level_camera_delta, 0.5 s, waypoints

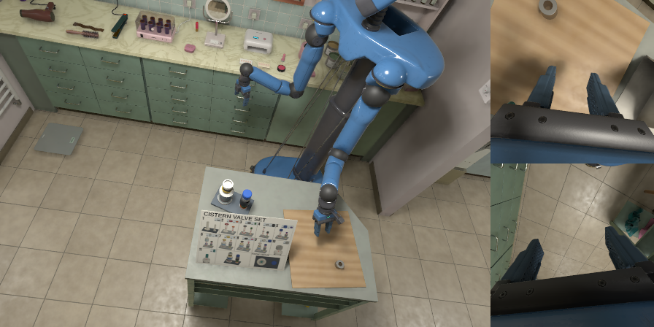R 172 1352 1373, 0 100 0, 50 0 -87, 94. L 554 1304 519, 14 89 -44, -95 -1 -32, 48. Base. Camera 2287, 12 83 55, 99 -15 0

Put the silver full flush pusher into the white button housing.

R500500500 L609547382481502492500 B500500500
